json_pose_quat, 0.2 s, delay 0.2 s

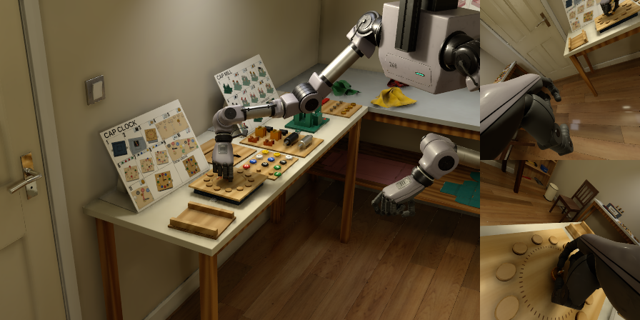R 576 -343 38, 0 -1 -100, 49 87 -1, 9, tips 14 28 108, 22 61 109, 5 44 70, -11 40 61, -27 38 56. L 420 330 173, 0 0 -100, -87 50 0, 28, tips 16 -17 109, 24 -76 110, 5 -43 74, -11 -40 65, -27 -38 59. Base. Camera 1546 1363 1037, -47 -78 -42, -86 51 0
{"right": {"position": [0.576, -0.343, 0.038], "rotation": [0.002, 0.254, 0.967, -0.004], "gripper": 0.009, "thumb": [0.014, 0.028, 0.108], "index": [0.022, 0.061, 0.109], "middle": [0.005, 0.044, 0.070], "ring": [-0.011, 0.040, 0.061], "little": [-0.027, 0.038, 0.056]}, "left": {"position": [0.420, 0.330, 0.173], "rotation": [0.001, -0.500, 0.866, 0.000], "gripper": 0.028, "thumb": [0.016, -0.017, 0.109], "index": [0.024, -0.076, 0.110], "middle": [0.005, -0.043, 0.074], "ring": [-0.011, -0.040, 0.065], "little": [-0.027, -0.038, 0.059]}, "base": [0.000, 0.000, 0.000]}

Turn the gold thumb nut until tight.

{"right": {"position": [0.573, -0.346, 0.037], "rotation": [-0.002, 0.623, 0.783, -0.002], "gripper": 0.000, "thumb": [0.017, 0.034, 0.106], "index": [0.022, 0.056, 0.107], "middle": [0.005, 0.044, 0.066], "ring": [-0.011, 0.041, 0.057], "little": [-0.027, 0.039, 0.053]}, "left": {"thumb": [0.016, -0.018, 0.108], "ring": [-0.012, -0.040, 0.066]}}
